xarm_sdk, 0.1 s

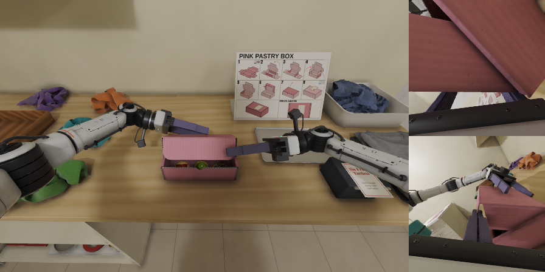R 475 -73 138, -10 99 -10, 71 0 -70, 2. L 605 14 92, 0 -95 -31, 58 25 -77, 87. Base. Camera 153 0 505, 73 1 -69, 1 -100 0
right.set_servo_cartesian([475.3, -72.5, 138.4, -98.0, -44.9, 11.5])
right.set_gripper_position(11)
left.set_servo_cartesian([605.4, 13.6, 92.1, -112.2, 33.5, 167.2])
left.set_gripper_position(577)
base.move(0.0, 0.0, 0.0)

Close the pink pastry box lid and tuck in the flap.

right.set_servo_cartesian([466.5, -72.6, 151.9, -93.7, -23.7, 8.5])
right.set_gripper_position(157)
left.set_servo_cartesian([604.8, 13.2, 92.2, -112.0, 33.4, 167.1])
left.set_gripper_position(575)
